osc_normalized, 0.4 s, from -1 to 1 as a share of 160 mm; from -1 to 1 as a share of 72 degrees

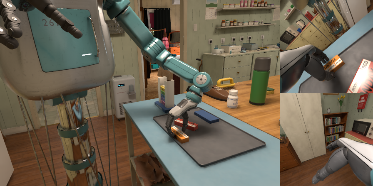R 412 -147 430, 64 29 -71, 42 -91 0, 96, tips 15 -12 123, 21 106 124, 4 106 125. L 330 302 33, -1 -3 -100, 35 94 -3, 44, tips 15 -17 125, 21 -76 126, 4 -76 125. Base. Camera 720 -245 416, -71 64 -30, 68 73 -7

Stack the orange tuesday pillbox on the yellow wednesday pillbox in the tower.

[0.000, 0.000, 0.000, 0.000, 0.000, 0.000, -1.00, 0.000, 0.000, 0.000, 0.000, 0.000, 0.000, 0.000, 0.000, 0.000, 0.000, -0.003, -0.035, 0.000, 0.000, 0.000, 0.64, 0.006, -0.074, -0.017, 0.000, 0.053, -0.010, 0.006, 0.029, -0.010, 0.000, 0.000, 0.000]
